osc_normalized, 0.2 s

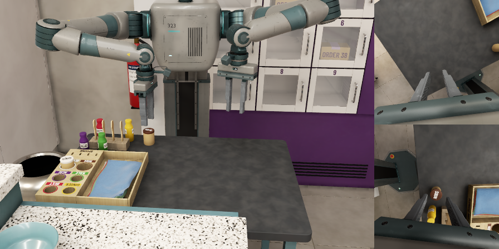R 419 -144 108, 0 0 -100, 97 -26 0, 58. L 529 186 199, 1 -1 -100, -43 -91 0, 38. Base. Camera 1843 41 731, -91 -2 -41, -2 100 -1

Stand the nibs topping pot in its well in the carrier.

[-0.008, 0.001, -0.010, -0.008, -0.001, -0.006, 0.09, 0.000, 0.000, 0.000, 0.000, 0.000, 0.000, 0.40, 0.000, 0.000, 0.000]
